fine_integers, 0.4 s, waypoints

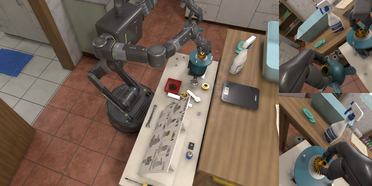R 496 216 985, 0 1 -100, 90 43 0, 16, tips 15 31 124, 24 62 125, 6 62 125, -10 43 56, -22 42 51. L 348 391 1055, 0 0 -100, -98 -20 0, 26, tips 16 -24 124, 24 -65 125, 6 -66 125, -10 -43 56, -22 -42 51. Base. Camera 708 -831 1976, -33 46 -82, 85 53 -4
49590,21551,98480,-16801,-26522,-100,1607,1528,3075,12421,2360,6187,12529,619,6177,12496,-1000,4292,5582,-2194,4208,5090,34766,39062,105509,24324,-19829,25,2618,1564,-2420,12423,2434,-6511,12537,589,-6565,12532,-1022,-4324,5581,-2194,-4187,5075,0,0,0

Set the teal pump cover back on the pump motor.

49590,21551,97080,-16657,-26525,-22,113,1647,4701,11920,2232,5571,12302,587,5348,12188,-1028,4241,5613,-2121,4082,5204,34734,39048,105723,24295,-19924,14,1214,1738,-4606,11750,2249,-5286,12177,612,-5722,12207,-1032,-4371,5530,-2139,-4155,5096,21,-42,5
